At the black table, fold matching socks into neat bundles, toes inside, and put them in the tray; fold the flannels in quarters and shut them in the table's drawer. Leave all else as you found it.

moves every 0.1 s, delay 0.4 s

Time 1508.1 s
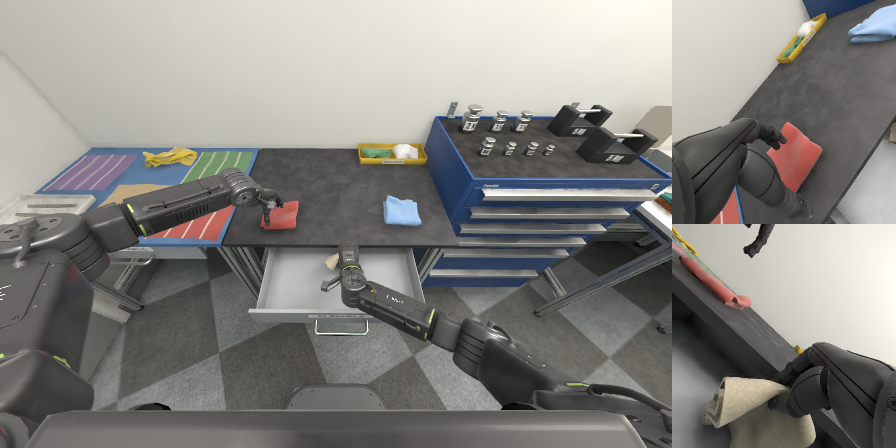C550 R505665353496586551494448585005t512525606i522542606m506543606r491536547l482535543e570618271 L451631370499600495475495403074t513504604i520417606m505417606r492466555l482467550e399568292 E500550

R501516479491500500500i495490496e503501497
R501517480490500500500
R501519482490500499500
R500518483490500499500
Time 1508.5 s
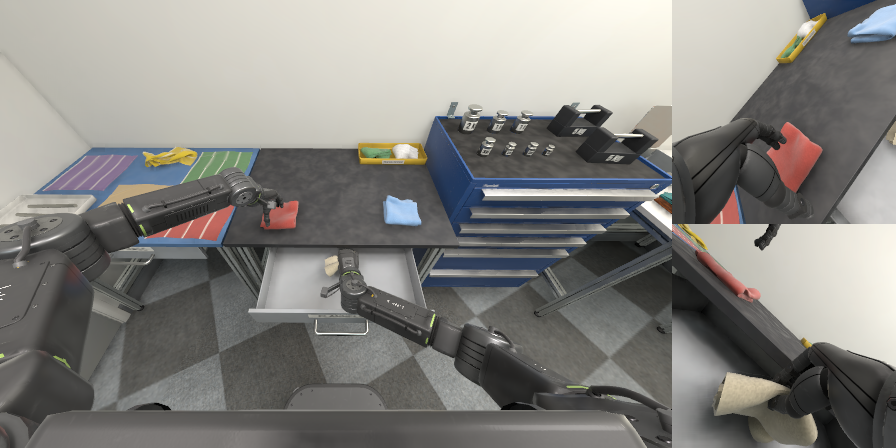C550 R505670347497590543493457590005t512525606i522542606m506543606r491536547l482535543e571618269 L451631370499600495475495403074t513504604i520417606m505417606r492466555l482467550e399568293 E500550

R500517486492499499500i496490496
R500515488493500500500
R501513490494500500500
R501510492
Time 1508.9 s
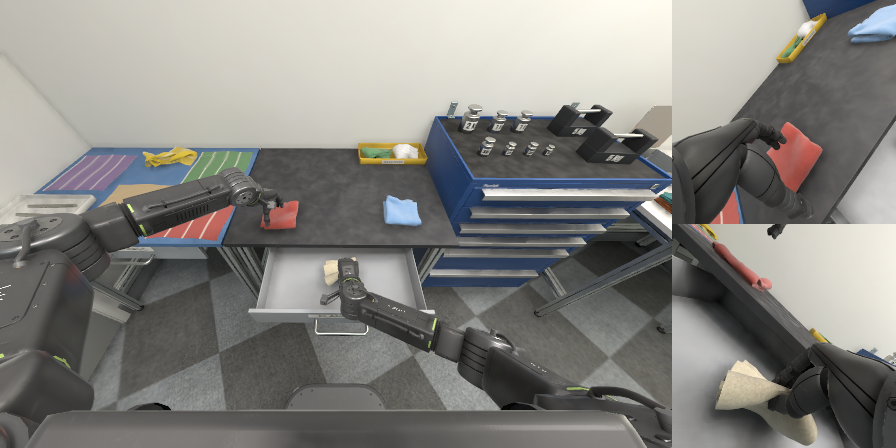C550 R506675342497594535493465593005t512524606i521542606m506543606r491536547l482535543e571619268 L451631370499600495475495403074t513504604i520417606m505417606r492466555l482467550e399568293 E500550

R500506494497500500500
R500503497
hold
hold
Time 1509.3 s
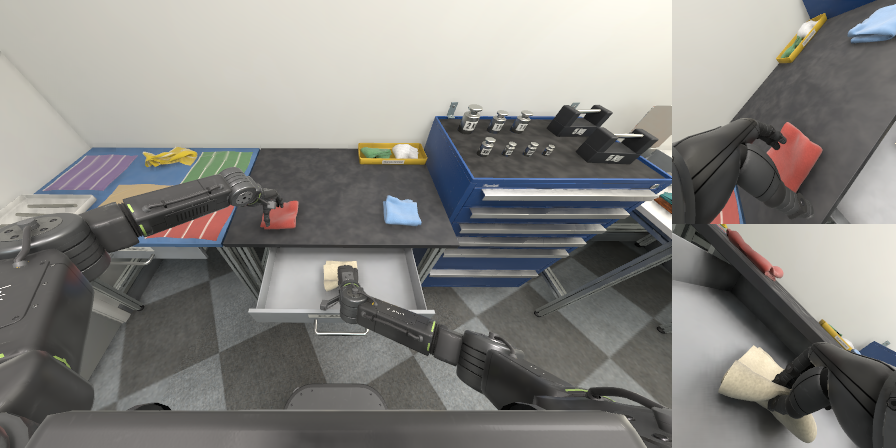C550 R506681338498596527493473596005t512524606i522541605m506542606r491536547l482535543e570620267 L451631371499600495475495403074t513504604i520417606m505417606r492466555l482467550e399568293 E500550

hold
Rt502520494i497494497m499495497
R501499498499500500500t501504499i501509502m500510501r500498502l500500501
R501499498498500500500t501486499i500527502m500525501r500498506l500499504
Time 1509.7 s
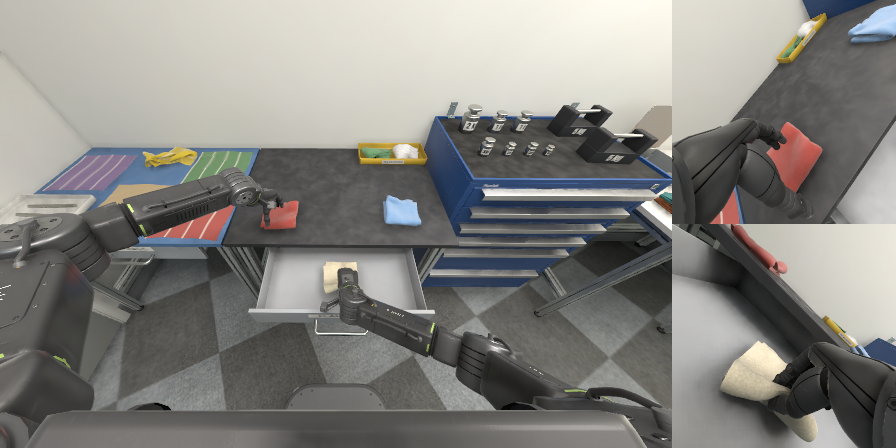C550 R505682337498597525493475596005t512524606i522541605m506542605r491536547l482535543e570620266 L451631371499600495475495403074t513504604i520417606m505417606r492466555l482467550e399568293 E500550

R501499497497500500500t501479499i500530501m500527500r500498507l501498504
R500499498497500500500t501477498i498530497m498524499l500499503
R500499497496500499500t500488499i498516497m499513499r500500503
R500499497496500499500i499507498m499506499l500500501
R500498497496500500500l500500501
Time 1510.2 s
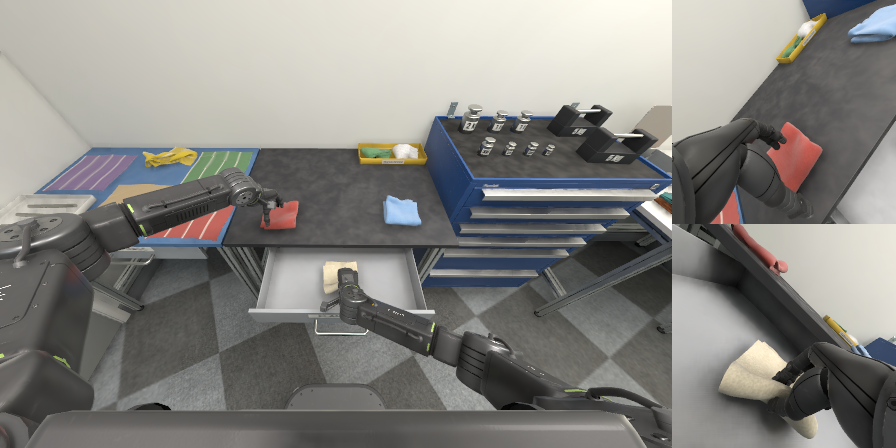C550 R506682337498597524493476597035t513514606i522561609m506563607r491534552l482534546e570620267 L451631371499600495475495403074t513504604i520417606m505417606r492466555l482467550e399568293 E500550

R500498497496500500500t500501500
R501498497496500500500l501500501
R501499496495500500500
R501498496495500500500
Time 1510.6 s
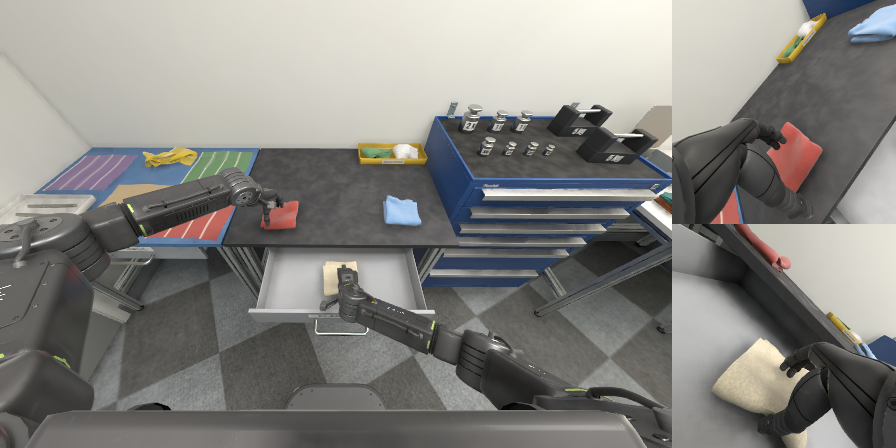C550 R505681336499598519493481598061t513502604i520576606m505575605r491534555l481534548e570619267 L451631371499600495475495403074t513504604i520417606m505417606r492466555l482467550e400568293 E500550

R501498496495500500500l500500501
R500497496496500499500
R500497496496500499500
R500496496496500500500l500499501
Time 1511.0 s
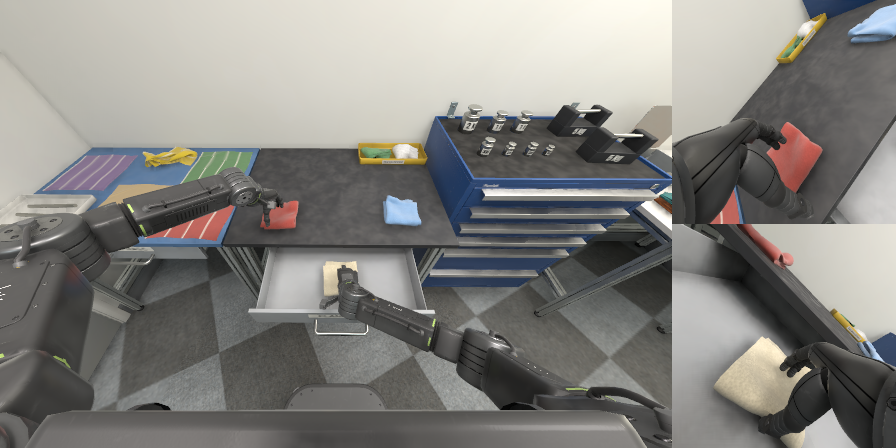C550 R505681335499599514493486599060t513503604i520576605m505576605r491534555l482534549e571619268 L451631371499600495475495403074t513504604i520417606m505417606r492466555l482467550e399568293 E500550

R501496496496500500500
R501496497497500500500
R501496497497500500500l501500500
hold
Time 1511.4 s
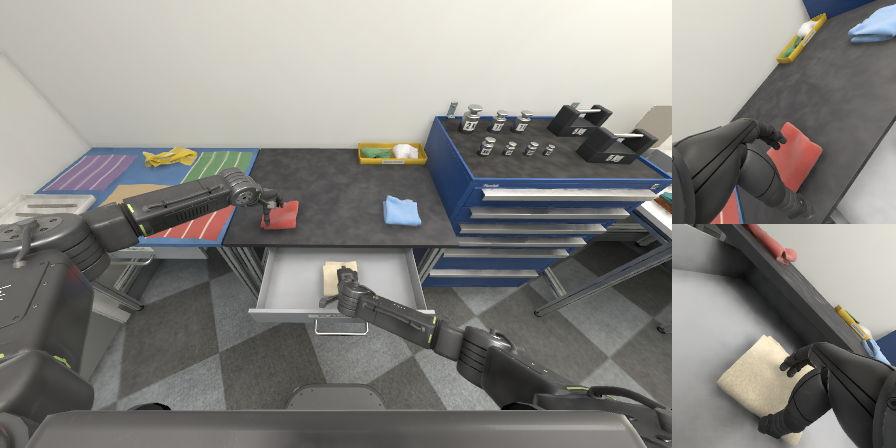C550 R505680333499600509493491599060t513503604i520576605m505576605r491534555l482533550e571618269 L451631371499600495475495403074t513504604i520417606m505417606r492466555l482467550e400568293 E500550

R501497498498500500500
hold
R501499499
hold
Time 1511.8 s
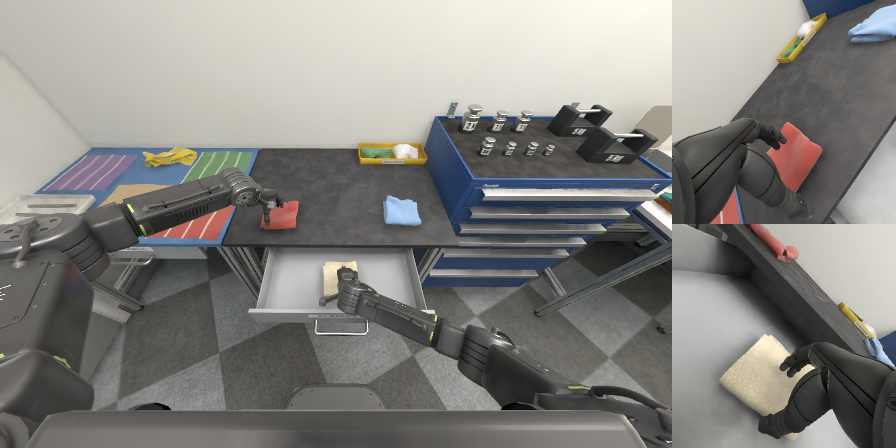C550 R505679332499600506493494600060t513503604i520576605m505576605r491534555l482533550e572618269 L451631370499600495475495403074t513504604i520417606m505417606r492466555l482467550e399568293 E500550

hold
R500495499t500505500i500496500m500495500e502497505 L500499500t500494500i500505500m500505500
R500491499 L500499501500499500500t500488500i500510500m500510500
R501487500t500505500i500496500m500495500 L500499502500498500500t500488500i500511500m500511500
R501485499t500502500i500499500m500499500 L500500503t500498500i500499500m500501500
R502483500499501500500t500507500i500497500m500497500r500500499l500500499 L499500503500498500500t500493500i500503500m500504499r500500499l500500499
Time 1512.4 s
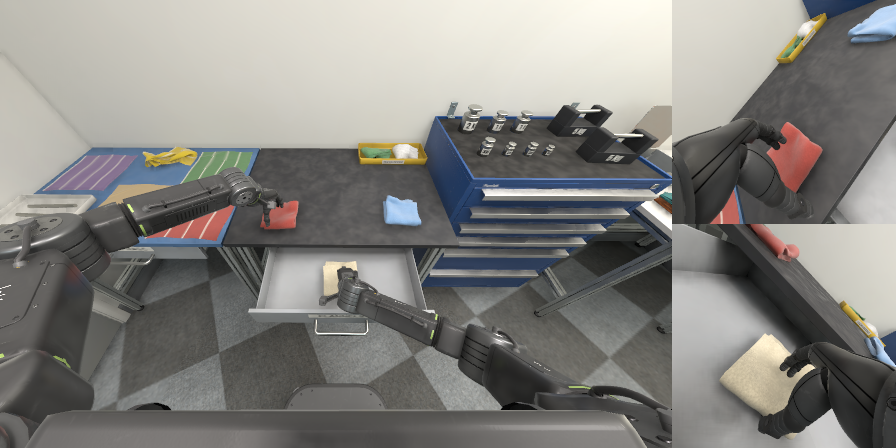C550 R506679332499600505493495600060t513503604i520576605m505576605r491534555l482533550e572618269 L451631370499600495475495403074t513504604i520417606m505418606r492466555l482467550e399568293 E500550

R502481500t500501500i500499500m500499500r501500500l500499500 L499501503500498500500t500498500i500503500r500499500l501500500
R502479501t500507500i500496500m500496500r500500499l500500499 L499501503500497500500t500495500i500502500r500500499
R503478502t500498500i500499500m500501500r500500501l500500501 L499502504500497500500t500501500r500500501
R504476502499501500500 L499502504499497500500t500499500i500500499
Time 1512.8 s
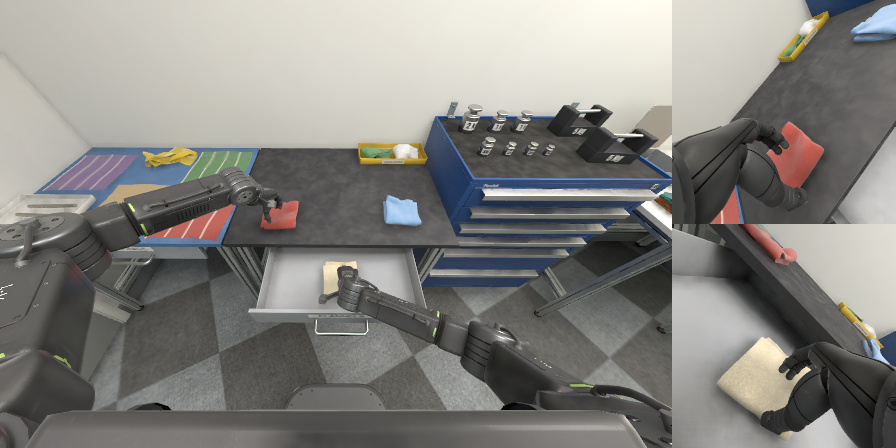C550 R506674332499600505493495600049t513509605i520571605m505570605r491534555l482533550e573617271 L450631372499600495477495403056t513494605i520425606m505426606r492466555l482467550e400568293 E500550

R505474503i500501500 L499502504499497501500t500493499i500504499m500503500r500500499l500500499
R509470506499502500500 L499503504499497501500t500501500i500503500m500500501r500500499l500501500
R515466511499502500500t500499500 L499503504500497501500t500502500r500501500
R523463519498502500500e516484515 L500505504500497500500r500500501l500500501
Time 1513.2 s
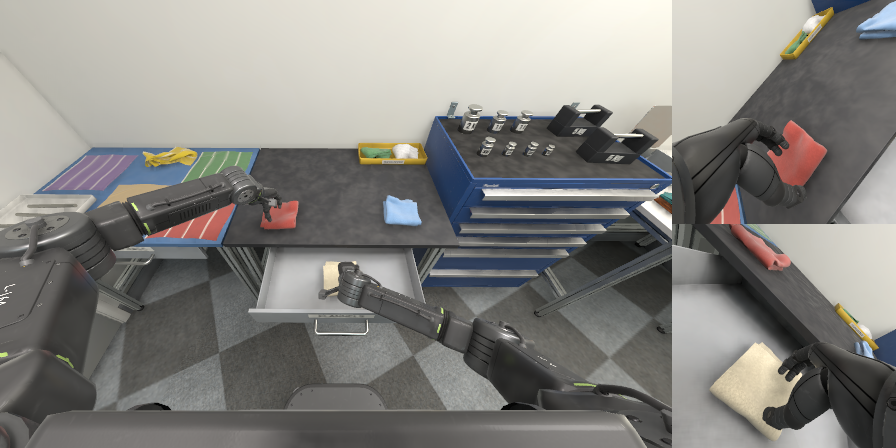C550 R506668333500600504494496600045t513511605i520569605m505569605r492534555l482533550e575615272 L450632373499600494480494402049t513491605i520427606m505430605r492466556l483467550e401568294 E500550

R530461525498502500500e519480517 L500505505500497500500
R536463530498503500500e521478517 L500506505500497500500
R540468532498503500500e521478515 L499506505500496500500
R542476534498503500500 L499507504500496500500
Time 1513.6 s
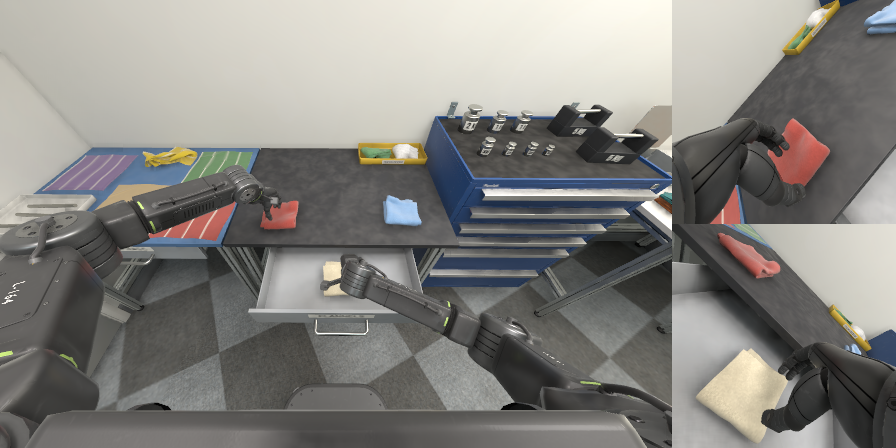C550 R510657336499600503496497600048t513509605i520570605m505570605r492534556l482533550e579613274 L449633375499600493484493402048t513490604i520430606m505430606r492467555l482468550e403569295 E500550

R543484535497503500500 L499507504499496500500
R545489537497503500500 L500507504499496500500
R547492538497504500500 L500508504
R549494540497504500500 L500508504500497501500
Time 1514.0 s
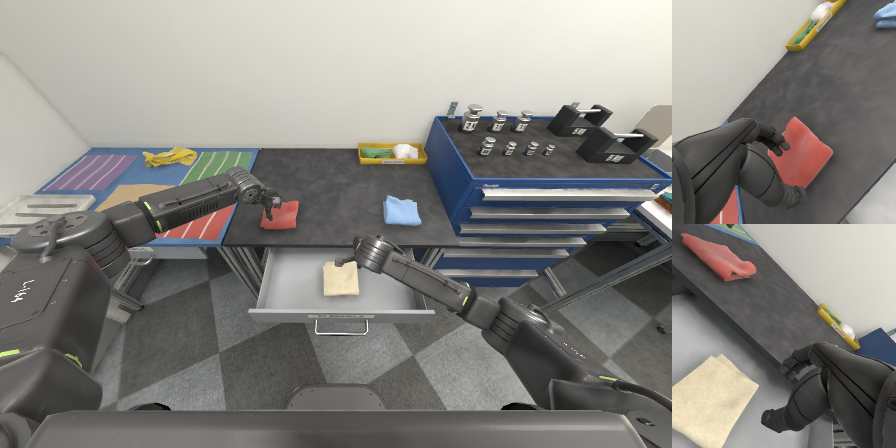C550 R521648345500600501499499600048t513509605i520570605m505570605r492534556l482533550e586606279 L449635376499600493487493401048t513491604i520430606m505430606r492466556l482467550e405570296 E500550

R549495541497504500500 L500509504500496501500
R547495540497503500500 L500508504500496500500
R544496539498503500500 L500509504499496500500
R538496537498503500500 L500509504499497500500
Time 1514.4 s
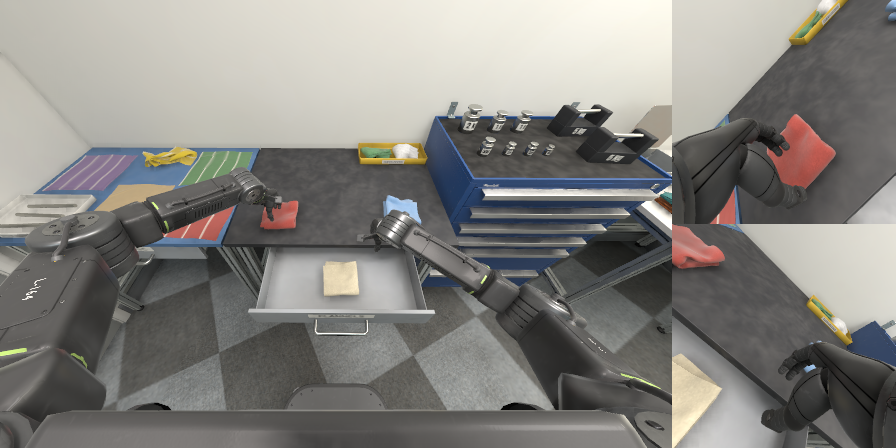C550 R535644357500600497502503600048t513509605i520570605m505570605r492534556l482533550e590600282 L449638378500600492491492401048t513491604i520430606m505430606r492466556l482467550e407572297 E500550

R532498534498503500500 L500510504499497500500
R526502532 L501511504500497500500
R521507531499501499500 L501513504500497500500
R516512527499501499500 L500513503
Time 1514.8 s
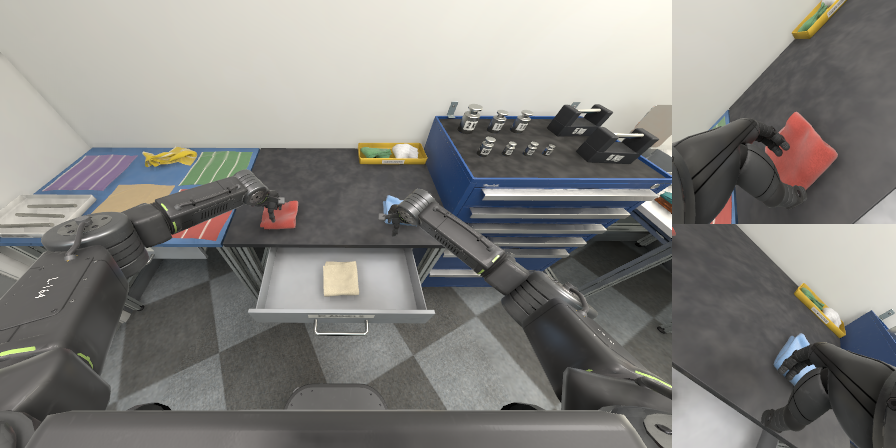C550 R550643371499600493506507600048t513509605i520570605m505570605r492534556l482533550e590595287 L448641380500600491495491401048t513491604i520430606m505430606r492466556l482467550e410573298 E500550

R511515522 L501513502499498500500
R507516513 L500512501
R503514507 L500512500
R501513501 L500511499500499501500
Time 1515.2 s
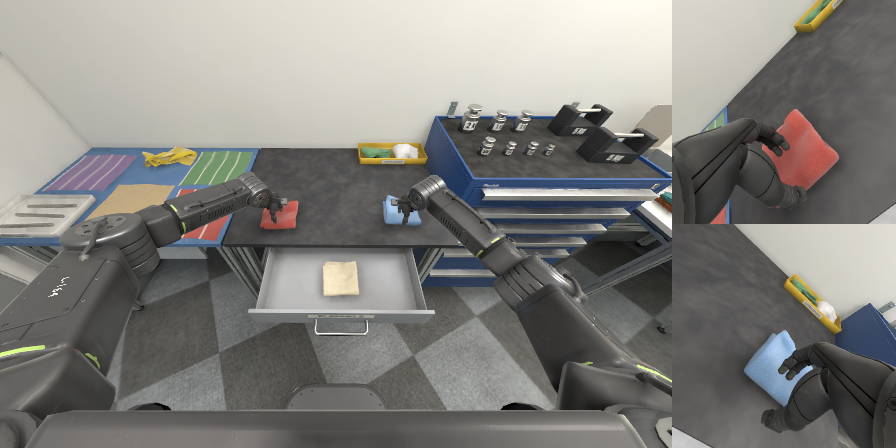C550 R559645383499599490508510599048t513509605i520570605m505570605r492534556l482533550e584592293 L449645382500599490499490401048t513491604i520430606m505430606r492466556l482467550e413575299 E500550

R499512500500500500500 L500511499
R500511499 L500510499
R500510499 L501510499
R499509499 L500509499
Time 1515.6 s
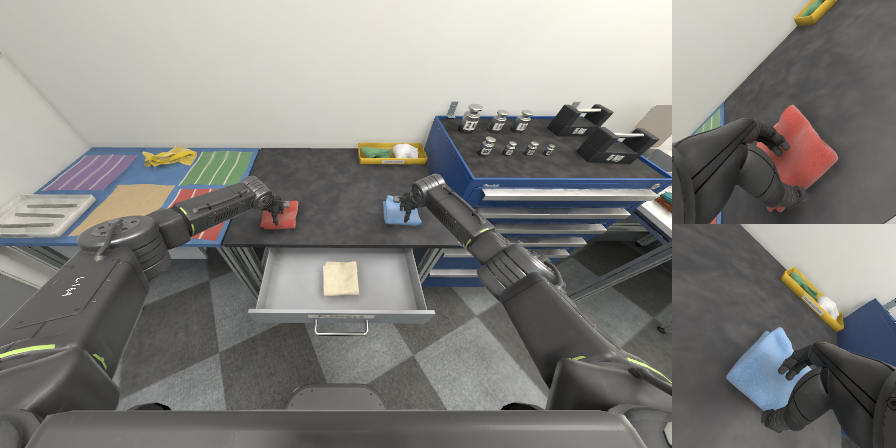C550 R561650387499599490508510599048t513509605i520570605m505570605r492534556l482533550e579591296 L449650382500599489500489401048t513491604i520430606m505430606r492466556l482467550e416578300 E500550

R499508498 L500508498
L500505498
hold
L500501499
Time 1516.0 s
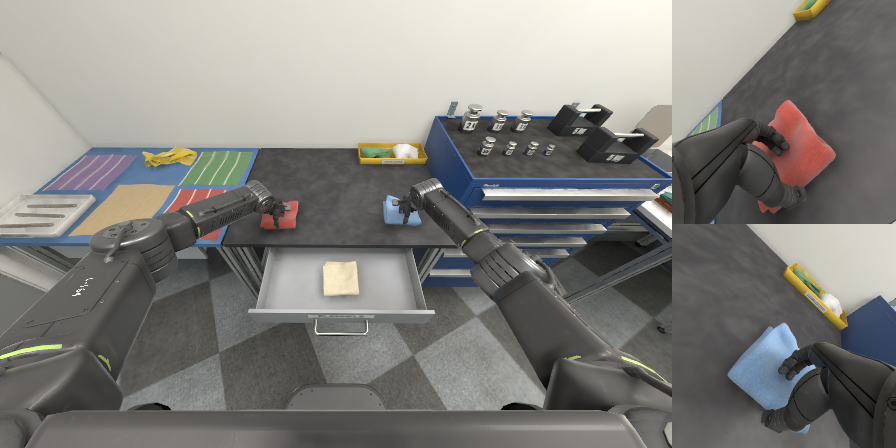C550 R561653387499599489508511599048t513509605i520570605m505570605r492534556l482533550e577592296 L449653382500599489501489401048t513491604i520431606m505430606r492466556l482467550e418579300 E500550

Lm500500499
hold
Rm501499500
R500501498 L500501498i500499499
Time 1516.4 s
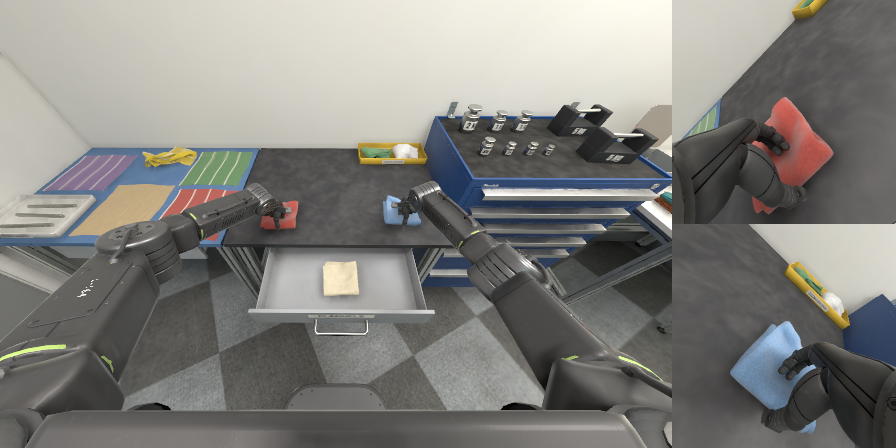C550 R561655387499599490508510599048t513509605i520570605m505570605r492534556l482533550e576592297 L449655383500599489501489401048t513491604i520431606m505430606r492466556l482467550e419580300 E500550

R500501496 L500501496
R500501493 L500501494m500500501
R500501488 L500501490
R500501484 L500500486m500501501e490497496
R500500480m499500501e518505488 L500500483i500500501e487497495
R500501477500500500500 L500500480500500500500e485497494
R500501475501500500500 L500501479501500500500i500501501m500502500
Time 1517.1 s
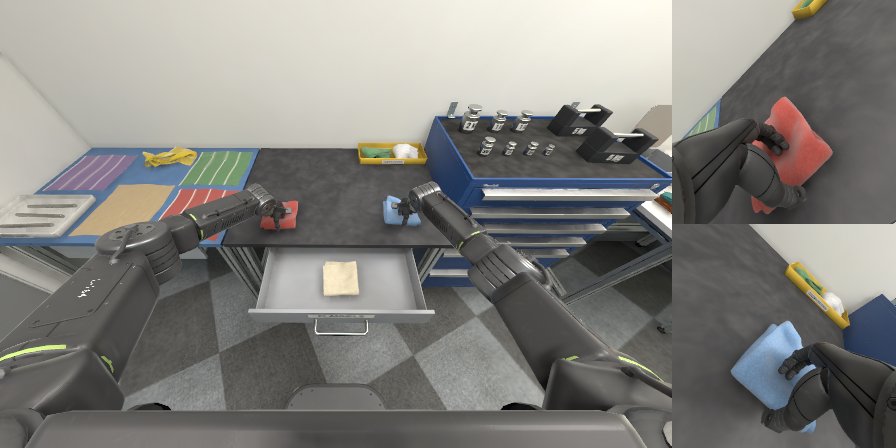C550 R561655386499599490508510599048t513509605i520570605m506570605r492534556l482533550e578593295 L449655382500599490501490401049t513491604i520429605m505429605r492466556l482467550e418580300 E500550

R500502473502500500500 L500502477502500499500
R500502473503500500500m500499500 L500502477504500499500
R500502473505500500500 L500502477505500500500i500502500
R500503473506500499500 L500503477507500500500
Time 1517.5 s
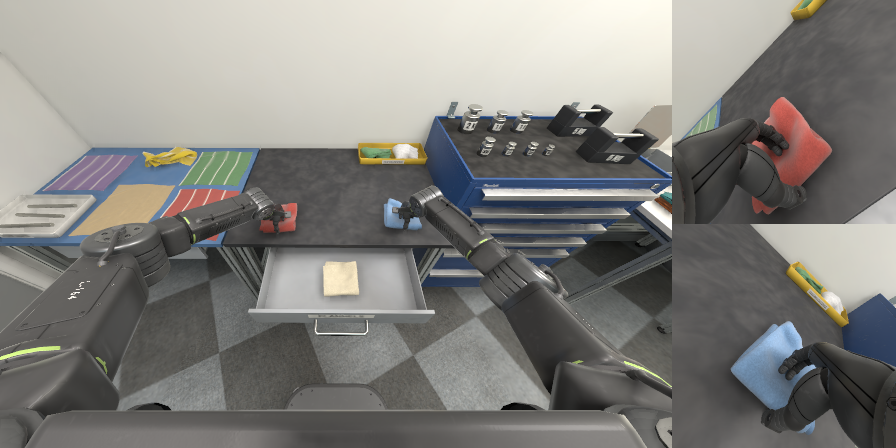C550 R561655380499600491508509599049t513509605i520570605m505570606r492534556l482533550e585595290 L449655376500600491501491400049t513491604i520429605m505430605r492466556l482467550e412579297 E500550

R501504474509500499500 L500504477509500500500
R500505475513500499500i500499499 L500505478513500500500
R500506476516500499500m500499499 L500506479516500500500
R499506478519500499500 L500507480519500500500
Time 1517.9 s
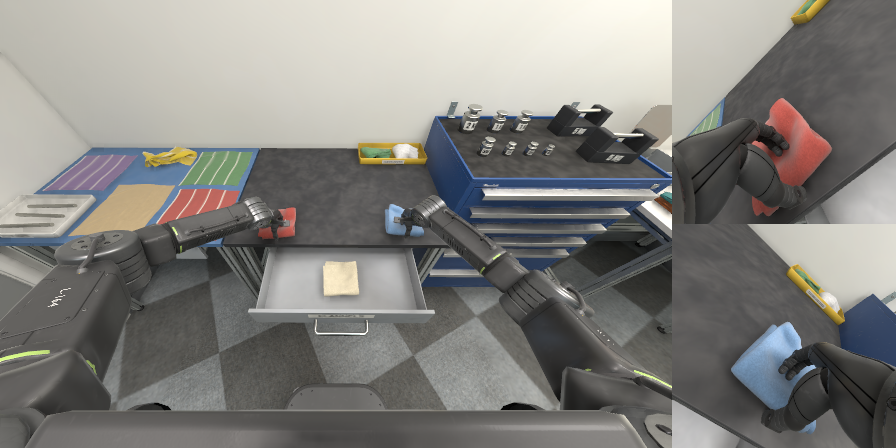C550 R561655372500600496508504600049t513509605i520570605m505570606r492534556l482533550e592598283 L449655370500600496501496400048t513491604i520430606m505430605r492466556l482467550e406580293 E500550

R500507480520500499500 L500507482520500499500
R499507483521500498500 L500507485521500499500
R500507485522500498500i499499501 L500507487522500500500i500502499e496522477
R499507488523500498500i499498501 L500508489523500500500
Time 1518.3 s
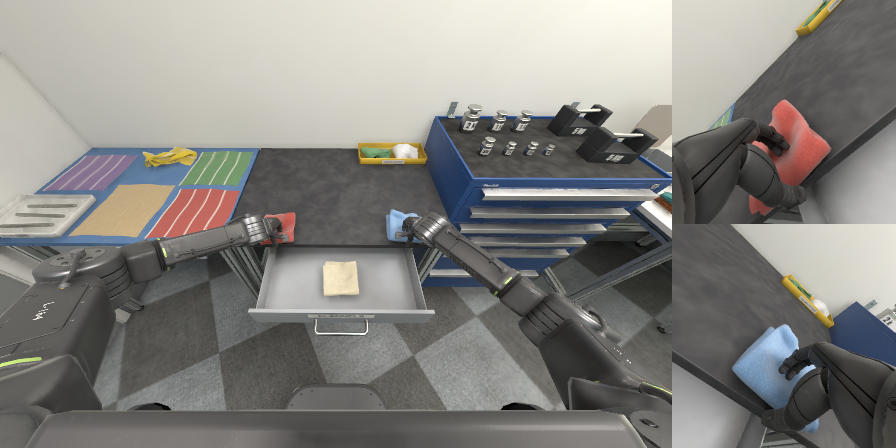C550 R561656366501599510509490599048t513509605i520570605m505570605r492534556l482533550e598602272 L449656365499599510501510401048t513491604i520430606m505430605r492466556l482467550e400585286 E500550

R500508490524500498500m500499501 L500508491524501500500
R499508492523500498500i500498500m500498501e480525469 L501508493523501500500
R500508493523500498500i500498500e476525471 L501508494523500500500
R500507494522500498500e471524473 L501508495522500500500
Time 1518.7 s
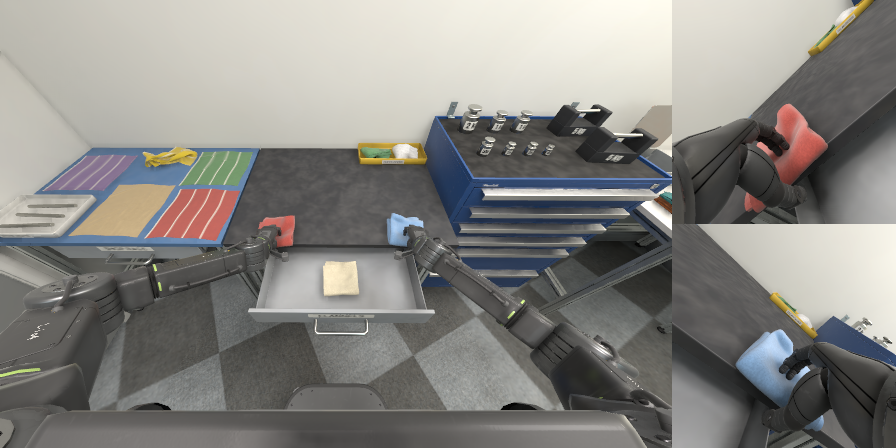C550 R561658362503594533508467594049t513509605i520571605m505570605r492534556l482533550e598608262 L449658361499594533501533406048t513491604i520430605m505430605r492466556l482467550e398592278 E500550

R500508495522500498500e469522477 L501507496522500500500i500502501
R500508497520500498500i500498500e472517486 L500506498521500499500
R499507498516499498500e480511494 L500505499517500499500
R499504499510499499500 L501504499m499502499
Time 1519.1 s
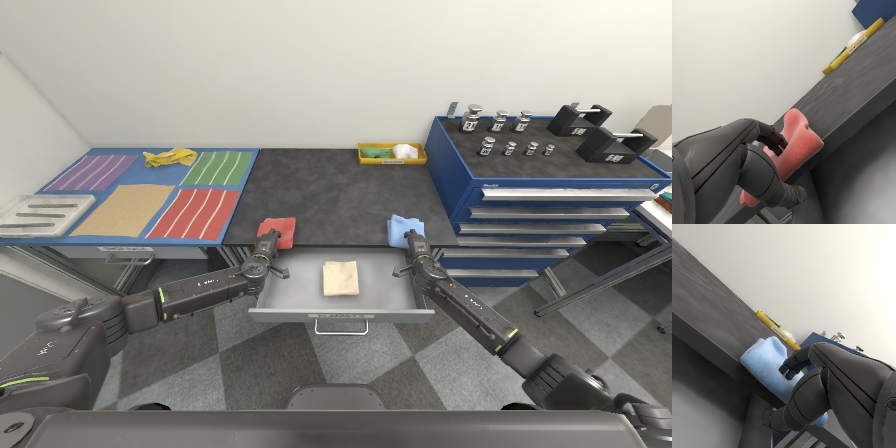C550 R561660360505583556507444582048t513509605i519570605m505570606r492534556l482533550e591616252 L449660360499583556501556417048t513491604i520430605m505430605r492466556l482467550e401599272 E500550

Rm500498499 L501502499505501500500i500502500
Ri501497500
Lm500502500
hold
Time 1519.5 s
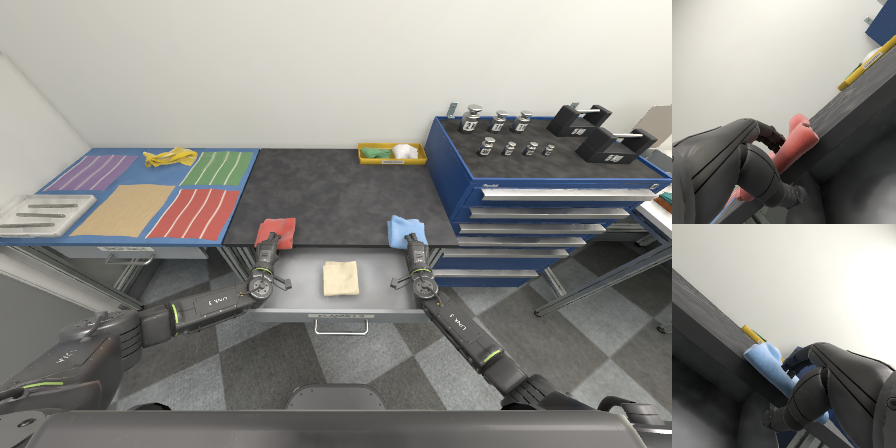C550 R562662360506568573505427568049t513509605i520570605m505570606r492534556l482533550e584620248 L449662360500568573501573432049t513491604i520430606m505430605r492466556l482467550e405605271 E500550

Ri500497500
R501497500501500500500 L500497500501500500500
R501495501502500500500 L500495501502500500500
R501493503503500500500 L500492504
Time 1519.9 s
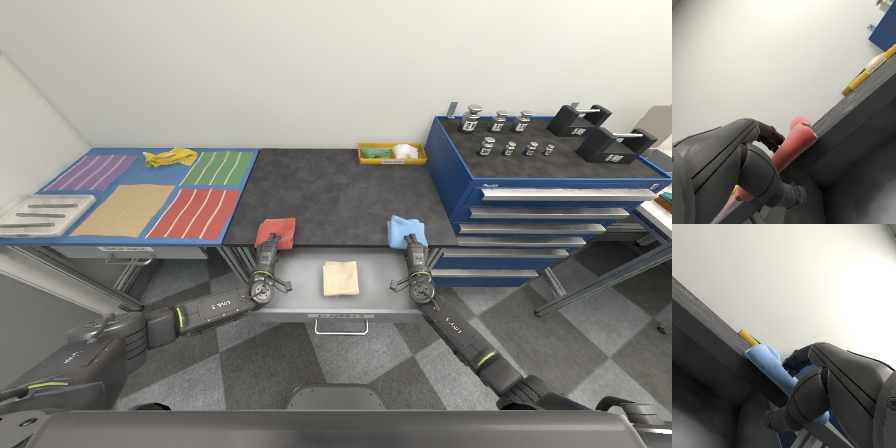C550 R562662360506567574505426567048t513509605i520570605m505570605r492534556l482533550e584621248 L449662360500567574500574433049t513491604i520430606m505430605r492466556l482467550e405605271 E500550

R501492506503500500500 L500492506503500500500
R500493509 L500493508m501501500
R500495509i499500500m500501500 L500495508i500499500m501499500
R500497507i500502500 L500497506m500499500
hold
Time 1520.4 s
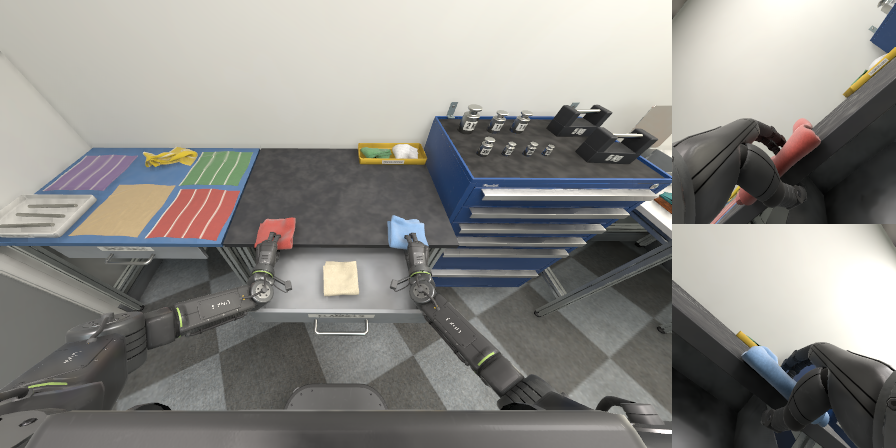C550 R562660362506565576505424565046t513509605i520568605m505568605r492534556l482533550e585620249 L449660362500565576500576435047t513491604i520432606m505431605r492466556l482467550e405605271 E500550

Li500499500
R500499499i500501500
hold
hold
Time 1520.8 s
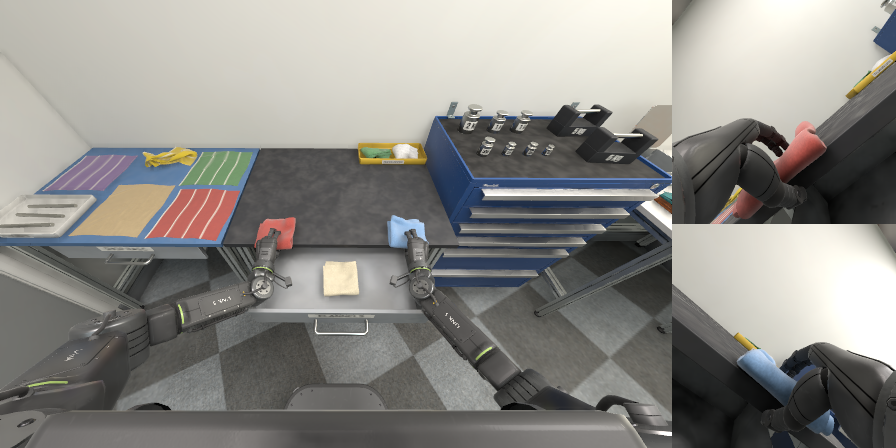C550 R562659364506565576505424564047t513509605i520569605m505569605r492534556l482533550e584620251 L449659364500564577500577436048t513491604i520431606m505431605r492466556l482467550e406604272 E500550

hold
hold
L499500499
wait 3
R500499500t500503500i500497500m500498501 L500499500t500497500i500502500m500502500
R500498500t500505500i500495500m500495501 L500498501t500495500i500505500m500505500
Ri500495500m500495500 L500497500t500495500
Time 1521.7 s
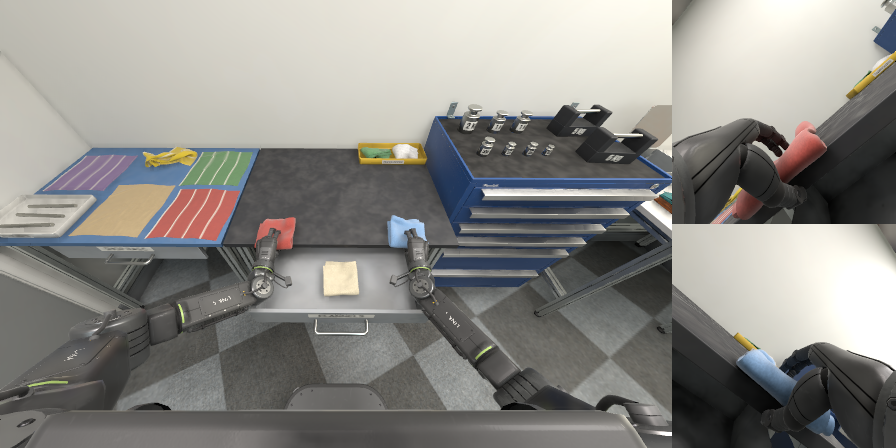C550 R562659364506565576505424564048t513509605i520570605m505569605r492534556l482533550e584620251 L449659364500564577500577436048t513491604i520430606m505431605r492466556l482467550e406604272 E500550

R500497498t500504500i500495500m500494500 L500497499t500495500i500505500m500505500
R500497497t500504500i500495500m500494500 L500497497t500496500i500506500m500505500
R500496496t500504500i500495500m500495500 L500496497t500496500i500506500
R500496496t500504500i500495500m500494500 L500496496t500496500i500506500m500505500
R500496497t500504500i500495500m500494500 L500496497t500496500i500506500m500505500
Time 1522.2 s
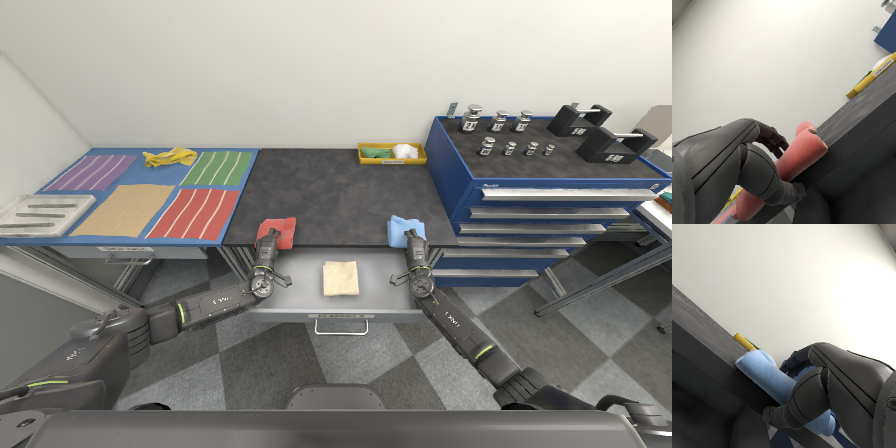C550 R562658364506565576505424564037t513514605i520564605m505563605r492534556l482533550e584620251 L449658364500564577500577436037t513486605i520436606m505436605r492466556l482467550e406604272 E500550

R500496497t500505500i500495500m500494500 L500496496t500496500i500506500
R500496497t500505500i500495500m500494500 L500496496t500496500i500506500m500505500
R500497496t500505500i500495500m500494500 Lt500495500i500506500m500505500
R499497496t500505500i500494500m500494500 L500497497t500495500i500507500
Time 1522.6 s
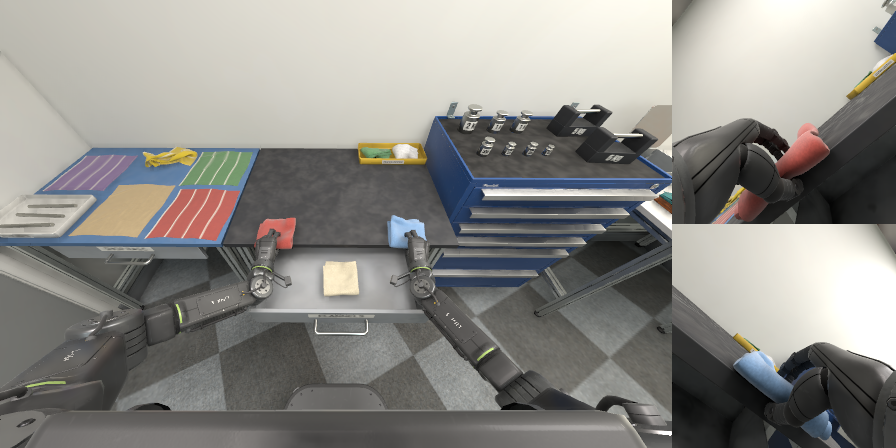C550 R562657363506565576505424564026t513519605i520557605m505556606r492534556l482533550e584620250 L449657363500564577500577436026t513481605i520443606m505442605r492466556l482467550e405604271 E500550

R499498496t500505500i500494500m500494500 L500498497t500495500i500507500m500505500
Rt499506500i500494500m500493499 L500499496t500495500i500507499m500505500
R500499497t500506500i500493500m500493499 Lt500494500i499508499m500505500
Rt500507499i500493499m500492498 L500499497t500494500i499508499m500505500
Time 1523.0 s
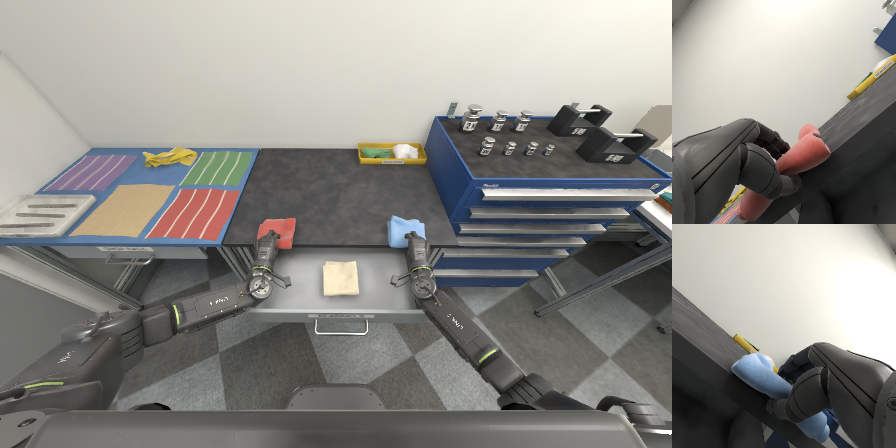C550 R562657362506565576505424564014t513524605i520551606m505550606r492534556l482533550e585620249 L448657362500564577500577436015t513476605i520450606m505447605r492466556l482467550e404604271 E500550

R500498498i499492498m499492498 L500498498t500492499i499509498m500506499
Rt500504499i499491498m499491498 Lt500496499i499505498m500507499
Rt500508498i498495498m499495497 Lm500507499
Rt501515496i498493498m499493496r500500498l500500498 Lm500507499
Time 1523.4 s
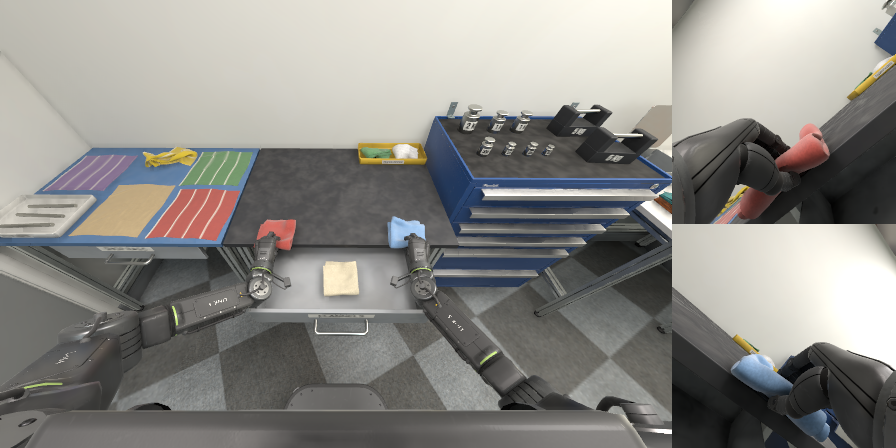C550 R561656362506565576505424564009t513525606i521547607m506547607r492534556l482533550e585620248 L449656362500564577500577436010t513475606i521453607m505451606r492466556l482467550e403604270 E500550

Rt501522493i497491496m499490494l501500498 Lm500508498
Rt502522493r500500497 Lt500489498i499505499m500504498
Ri497490496l501501498 Lt501483496i498508497m499506496r500500498l500500498
Rr500500498l501500498 Lt501477493i497510496m499508495
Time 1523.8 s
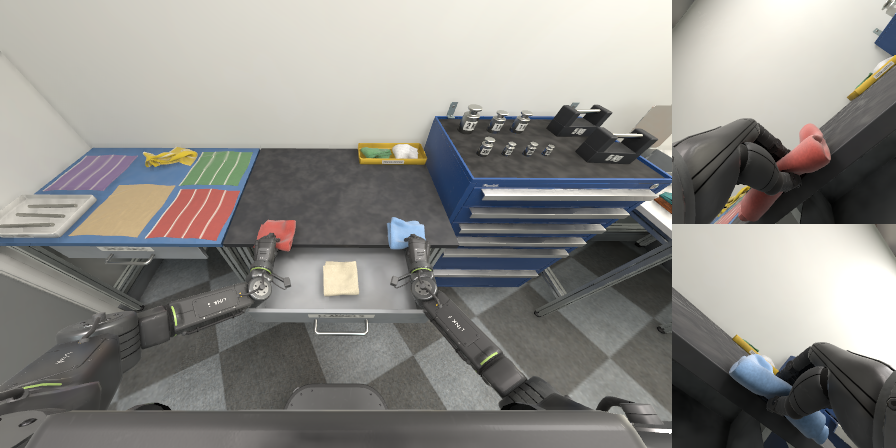C550 R561656362506565576505424564008t513525606i521545606m506545607r492534555l482533550e585620248 L449656361500564577500577436009t513478606i521457606m505455607r492466556l482467550e403603270 E500550

Rr500500498 Lt501478493i496512496r500500497l501500498
Rr500500498l500500498 Ll501500498
R500497499r500500498l500500498 L501497499m498509495r500500498
R500493498499500500500r500500498 L501493498498500500500t501478493m497510495r500500498l500500498
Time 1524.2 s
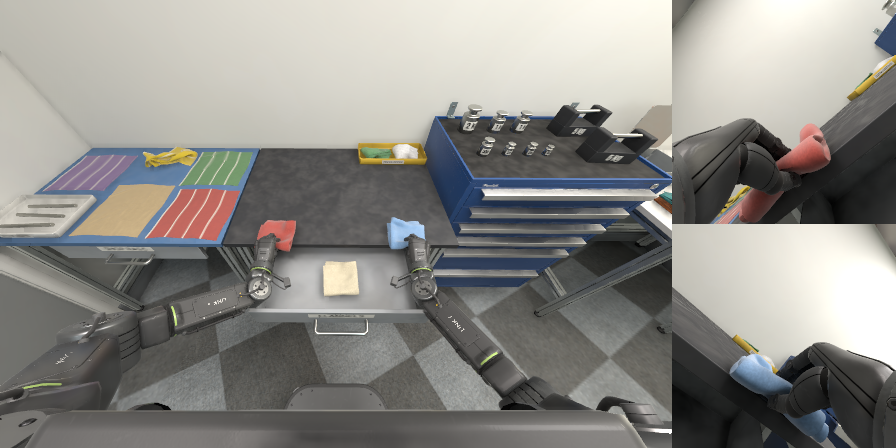C550 R561656362506565576505424564006t513526605i521545606m508545607r492534552l483533547e585620248 L448656361500564577500577436006t513475606i522456606m506456606r492466554l482467549e403603270 E500550

R500489496498500500500r500500498l500500498 L501489496r500500498l500500498
R499485495497500500500r500500498 L501486495497500500500r500500498
R498483494496500500500r500501498 L502484494497500500500r500500498l500500498
R497482493496500500500l500501499 L502482493496500500500r500500498
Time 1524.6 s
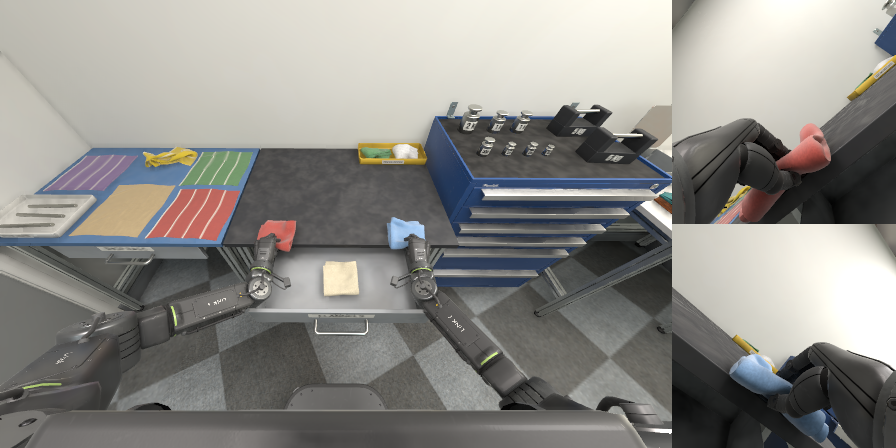C550 R561655361506565576505424565006t513526605i521545606m508545607r492534550l482533545e585620247 L449655361500565576500576435006t513475606i522458606m505456606r492466552l482467547e403603270 E500550

R496482492495500500500 L504482492495500500500r500499498l500499498e489488501
R495482491495500501500r500501499 L504482491495500500500
R494481489494500501500l500501499 L506482490494500500500
R492481488494499501500 L507481488494500500500r500499499l500499499
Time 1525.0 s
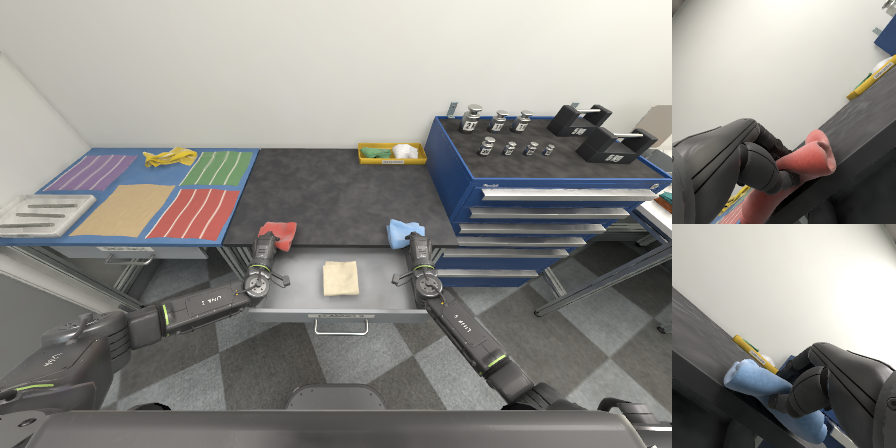C550 R561650360506568573505427568006t513526605i521545606m508545607r492534548l482534544e587620245 L449650359500568573501573432005t512475606i522458605m504457606r492467549l482467545e400601269 E500550

R490481486493499500500r499501499 L509481487493500500500
R488482485493499500500 L511481485493500500500
R486485485493499500500 L513484485493500500500r499499499
R485490485493498501500 L514488485493500500500
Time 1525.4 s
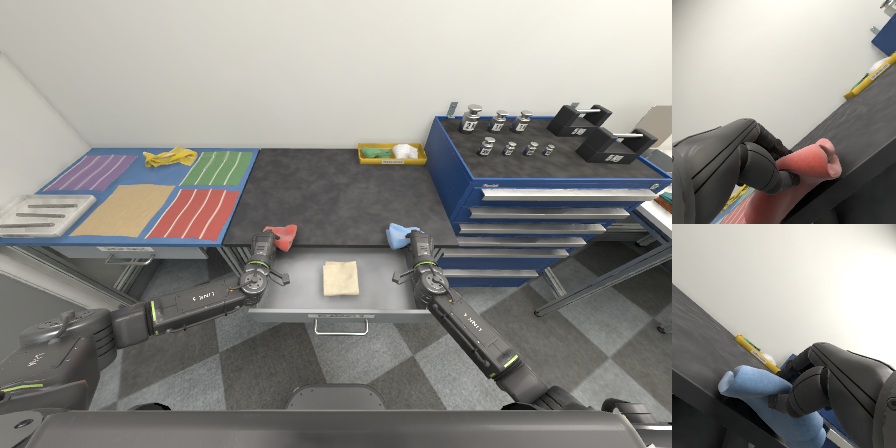C550 R559644356505573568506432573006t513526605i521545606m508545607r492535547l482535543e592617244 L451645356500573568501568427005t512475606i522458605m504457606r492465548l482466543e396597269 E500550

R483495486493498501500 L516493486494500500500
R482498486494498501500 L517497486494500500500
R481500488495497500500 L518500487494500500500
R481501489495497500500 L518502489495500500500
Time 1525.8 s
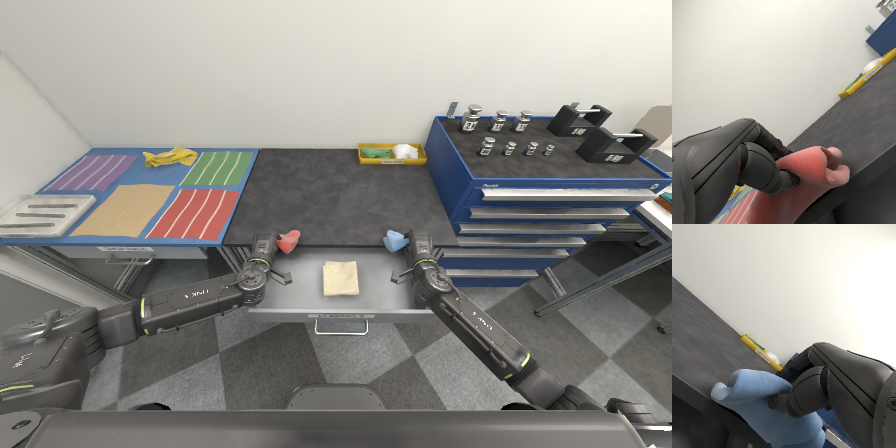C550 R555640352504578563505437577006t513526605i521544606m508544607r491536547l482535542e596615244 L455640352500578563501563422005t512475606i522458605m504457606r491464547l482465543e394595269 E500550

R484503493496497500500 L517504492496501500500
R486505496496498500500 L514506496497501500500
R489507499497498500500 L511508499497500500500e508504507
R491509500 L508509500e508504507
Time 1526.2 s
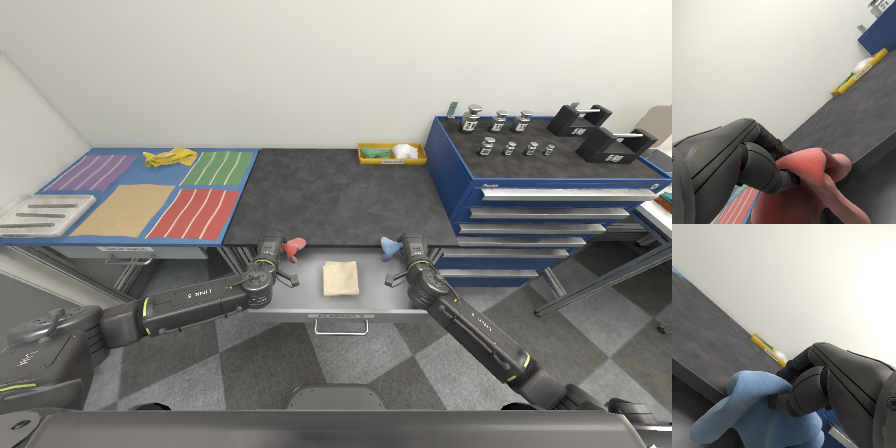C550 R549640348502581558503442581006t513526606i521544606m508544606r491536547l482535542e595615245 L460640348500582558501558418005t512476606i522459605m504457606r491464547l482465543e396596270 E500550

R493509501 L506508501
R496506500499499500500 L504505500499500500500
hold
hold
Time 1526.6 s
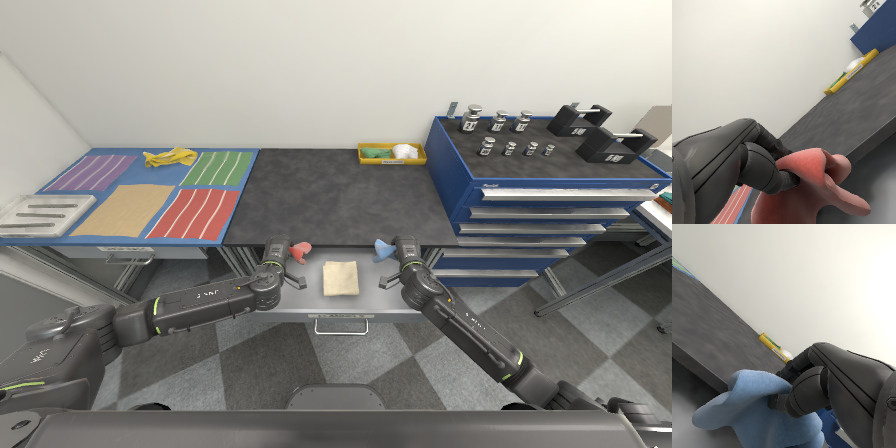C550 R544643347501584555501445584006t513526606i521544606m507544606r491536547l482535542e594616246 L464643347500584555501555416005t512476606i522459605m504457606r491464547l482465543e398598272 E500550

hold
hold
hold
hold
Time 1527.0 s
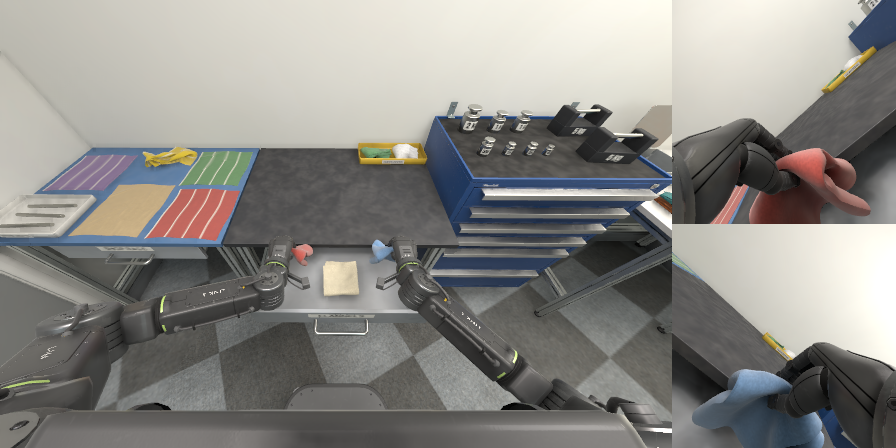C550 R544644347501584554501446584006t513526606i521544606m507544606r491536547l482535542e593616246 L465644347500584554501554416005t512476606i522459605m504457606r491464547l482465543e399598272 E500550

hold
hold
hold
hold
